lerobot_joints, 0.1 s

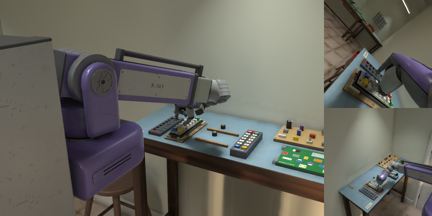R joints 13 73 62 59 -83 -118, 582 54 71, 20 33 -92, 2 94 34, 9, tips 15 28 122, 15 67 123, 6 36 87, -9 31 78, -18 32 70. Torso joints 681. Base. Camera -459 -572 559, 78 53 -34, 56 -83 -3
{"j1.pos": 13.2, "j2.pos": 73.1, "j3.pos": 62.1, "j4.pos": 58.7, "j5.pos": -82.6, "j6.pos": -117.7, "grip.pos": 10, "thumb_x.pos": 14.5, "thumb_y.pos": 27.6, "thumb_z.pos": 122.1, "index_x.pos": 15.0, "index_y.pos": 67.3, "index_z.pos": 122.8, "middle_x.pos": 6.4, "middle_y.pos": 35.9, "middle_z.pos": 86.7, "ring_x.pos": -8.6, "ring_y.pos": 31.4, "ring_z.pos": 78.3, "little_x.pos": -18.1, "little_y.pos": 32.4, "little_z.pos": 70.0, "t1.pos": 681.3, "forward.pos": 0.0, "left.pos": 0.0, "turn_left.pos": 0.0}

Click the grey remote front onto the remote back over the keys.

{"j1.pos": 9.0, "j2.pos": 75.4, "j3.pos": 71.6, "j4.pos": 54.2, "j5.pos": -81.2, "j6.pos": -112.2, "grip.pos": 10, "thumb_x.pos": 14.8, "thumb_y.pos": 28.1, "thumb_z.pos": 122.1, "index_x.pos": 14.7, "index_y.pos": 67.0, "index_z.pos": 122.9, "middle_x.pos": 6.4, "middle_y.pos": 35.9, "middle_z.pos": 86.4, "ring_x.pos": -8.6, "ring_y.pos": 31.3, "ring_z.pos": 77.7, "little_x.pos": -17.6, "little_y.pos": 32.9, "little_z.pos": 70.0, "t1.pos": 681.2, "forward.pos": -0.2, "left.pos": 0.0, "turn_left.pos": 0.0}
